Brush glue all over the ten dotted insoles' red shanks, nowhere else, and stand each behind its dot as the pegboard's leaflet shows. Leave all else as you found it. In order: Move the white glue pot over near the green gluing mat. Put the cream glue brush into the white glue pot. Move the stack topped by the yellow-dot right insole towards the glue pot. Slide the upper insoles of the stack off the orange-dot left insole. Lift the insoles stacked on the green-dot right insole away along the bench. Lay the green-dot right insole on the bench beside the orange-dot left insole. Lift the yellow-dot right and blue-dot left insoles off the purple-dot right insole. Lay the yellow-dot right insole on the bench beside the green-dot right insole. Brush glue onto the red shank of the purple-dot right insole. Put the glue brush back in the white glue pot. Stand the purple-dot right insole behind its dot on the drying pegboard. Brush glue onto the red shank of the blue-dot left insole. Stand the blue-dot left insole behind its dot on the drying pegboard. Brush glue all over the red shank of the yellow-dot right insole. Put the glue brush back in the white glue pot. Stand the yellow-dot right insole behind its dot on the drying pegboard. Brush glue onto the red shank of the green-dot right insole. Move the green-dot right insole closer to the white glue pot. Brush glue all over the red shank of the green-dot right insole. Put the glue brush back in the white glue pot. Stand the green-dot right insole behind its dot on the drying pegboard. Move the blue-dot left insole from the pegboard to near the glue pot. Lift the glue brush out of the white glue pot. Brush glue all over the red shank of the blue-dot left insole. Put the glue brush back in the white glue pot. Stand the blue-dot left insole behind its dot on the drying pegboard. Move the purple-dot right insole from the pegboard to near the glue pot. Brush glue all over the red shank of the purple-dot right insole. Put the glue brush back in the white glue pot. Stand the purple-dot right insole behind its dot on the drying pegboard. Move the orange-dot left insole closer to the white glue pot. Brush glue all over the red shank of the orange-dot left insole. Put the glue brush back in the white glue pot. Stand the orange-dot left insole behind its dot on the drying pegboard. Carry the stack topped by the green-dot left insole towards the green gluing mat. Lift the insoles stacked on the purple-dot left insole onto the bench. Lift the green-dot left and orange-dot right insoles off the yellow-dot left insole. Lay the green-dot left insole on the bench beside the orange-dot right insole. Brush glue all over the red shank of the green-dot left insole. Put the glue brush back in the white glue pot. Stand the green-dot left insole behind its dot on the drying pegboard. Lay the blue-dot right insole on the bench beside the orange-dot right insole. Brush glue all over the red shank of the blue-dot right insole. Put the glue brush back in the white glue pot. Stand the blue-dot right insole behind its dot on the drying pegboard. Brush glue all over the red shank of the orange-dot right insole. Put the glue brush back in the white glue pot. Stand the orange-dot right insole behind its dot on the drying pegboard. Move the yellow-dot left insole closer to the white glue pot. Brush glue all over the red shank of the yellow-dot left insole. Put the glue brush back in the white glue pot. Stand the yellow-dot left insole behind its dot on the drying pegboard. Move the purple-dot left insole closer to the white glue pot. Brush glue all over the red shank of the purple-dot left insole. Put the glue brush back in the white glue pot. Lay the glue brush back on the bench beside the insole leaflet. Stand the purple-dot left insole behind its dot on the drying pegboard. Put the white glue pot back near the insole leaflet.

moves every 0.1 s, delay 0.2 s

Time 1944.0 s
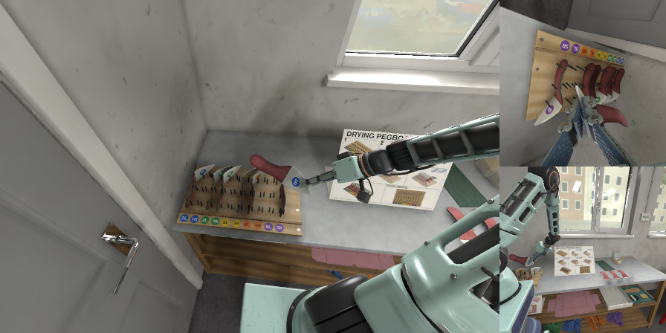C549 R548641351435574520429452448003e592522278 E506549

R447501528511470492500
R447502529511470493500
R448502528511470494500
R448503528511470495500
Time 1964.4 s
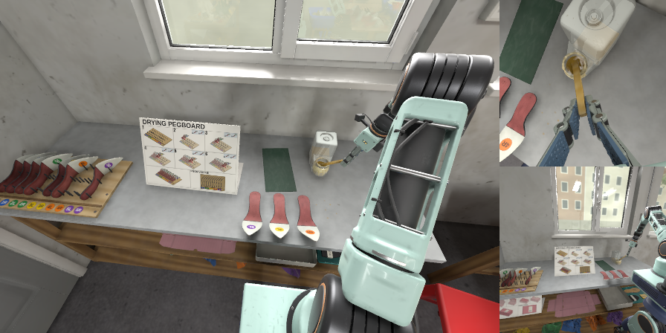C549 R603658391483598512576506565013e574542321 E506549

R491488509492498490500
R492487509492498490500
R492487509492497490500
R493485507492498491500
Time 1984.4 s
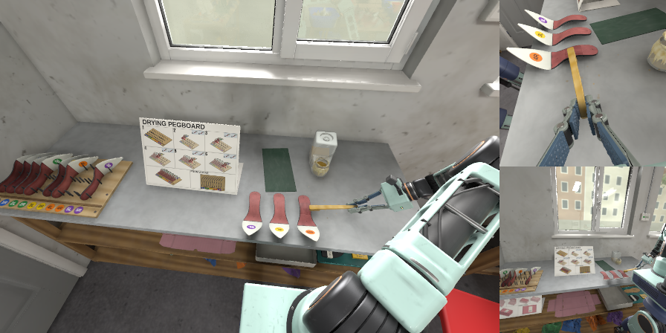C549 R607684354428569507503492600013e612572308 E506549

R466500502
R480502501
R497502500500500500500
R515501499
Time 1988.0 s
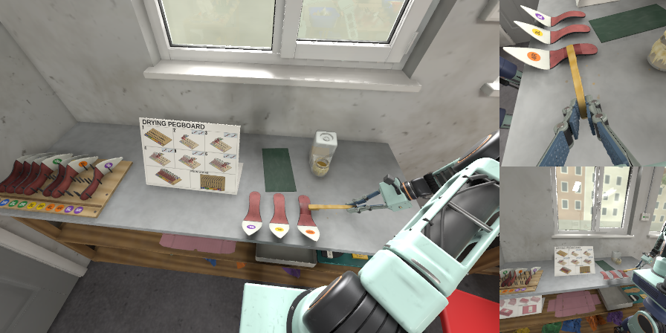C549 R604684354431572508504492600013e611568307 E506549

R481502501500500500500
R498502500
R515501499500500500500
R528501498
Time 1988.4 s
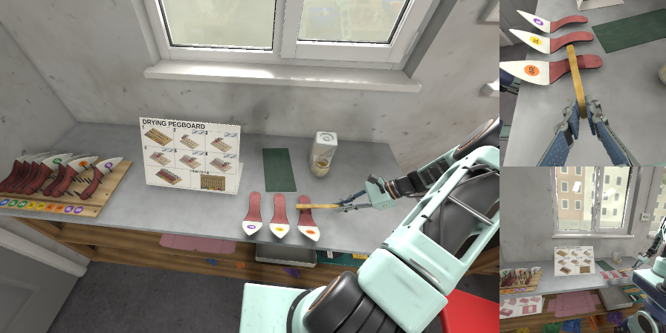C549 R593684354432573508504492600013e607561309 E506549

R534500497500500499500
R530500498
R504498500
R478497502
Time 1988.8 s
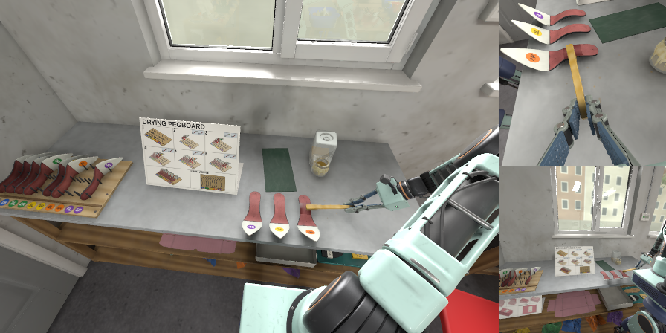C549 R605684354433574508504492600013e610565308 E506549

R464498502
R466500502
R482502501
R498502500500500500500
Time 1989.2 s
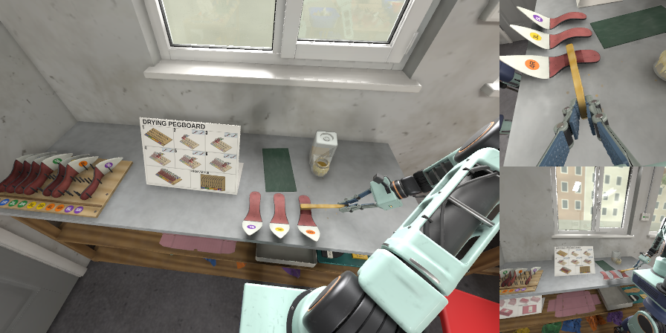C549 R596684354433574509504492600013e608562308 E506549

R515501499
R528500498500500499500
R535500498
R530500498
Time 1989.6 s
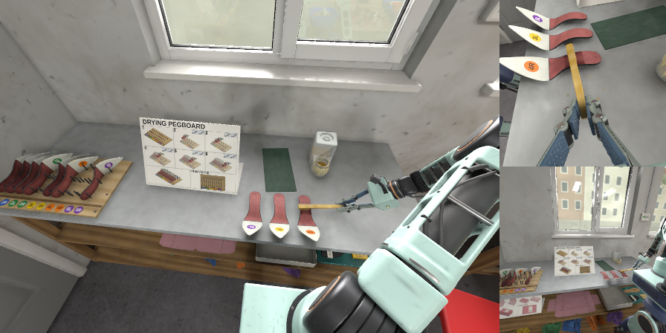C549 R598684354434574509504492600013e607561309 E506549

R505499500
R478497501
R464498503
R466500502
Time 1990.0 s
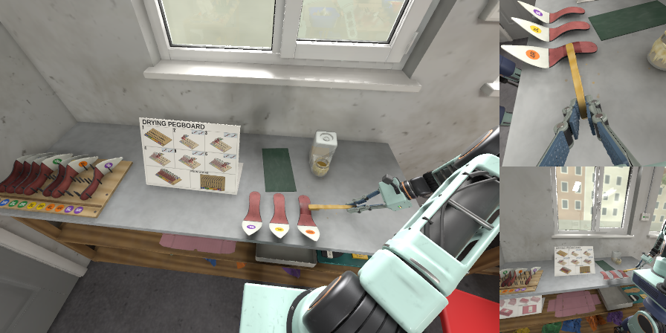C549 R604684354434574509504492600013e610566308 E506549

R480502501500500500500
R498502500
R516501499500500500500
R528500498
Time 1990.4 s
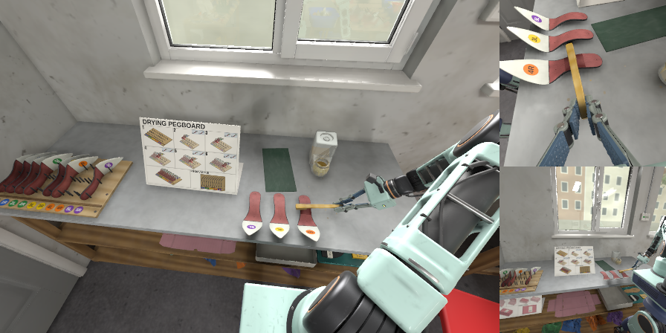C549 R593684354435575509504492600013e606559309 E506549

R533500498500500499500
R530500498
R505498499
R478497501
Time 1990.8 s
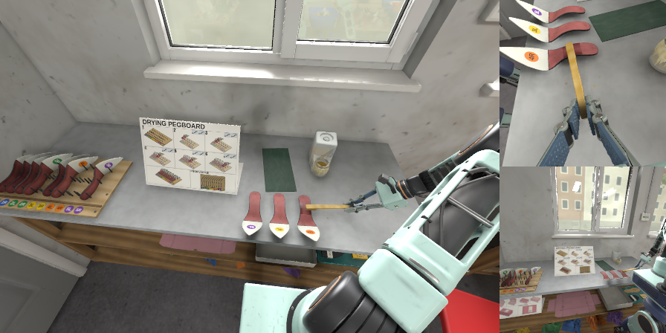C549 R605684354435576509504492600013e608563308 E506549

R464498503
R466500502
R481502501
R498502500500500500500
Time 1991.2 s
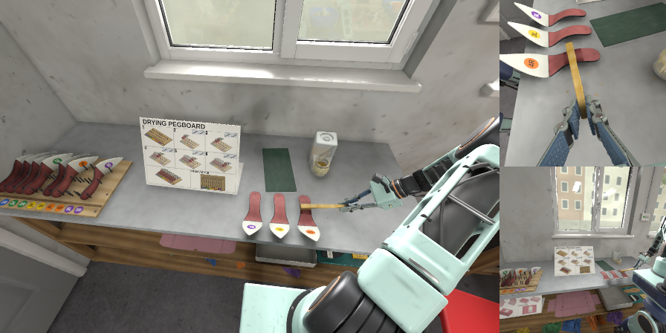C549 R596683354436576509504492600013e607560309 E506549

R515501499
R527500498
R534500498500501499500
R530500498
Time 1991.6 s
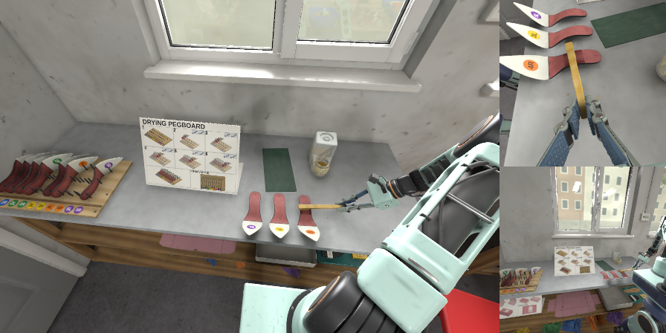C549 R598684354436576509504492600013e606559309 E506549

R506498500
R478497502
R464498503
R465500502
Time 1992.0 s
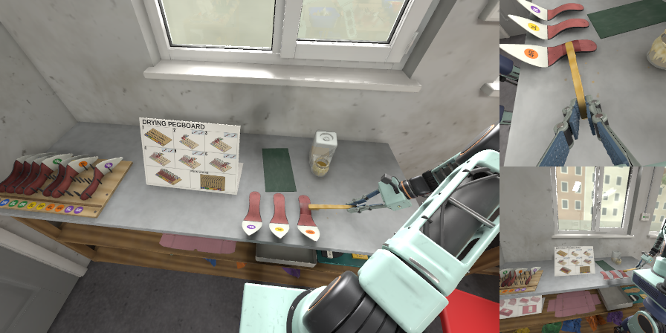C549 R604684354436577509505492600013e608563308 E506549

R481502501
R498502500500500500500
R515501499
R528500498500500499500
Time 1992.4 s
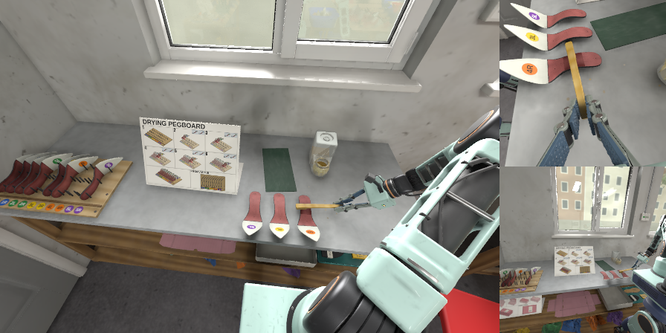C549 R593684354437577509505492600013e604557309 E506549

R534500498
R530500498
R505499499
R478497501
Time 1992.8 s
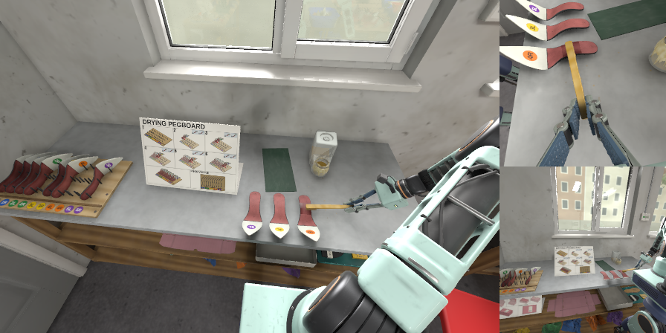C549 R605684354438578509504492600013e607561308 E506549

R464498503
R466500502
R481502501
R498502500500500500500
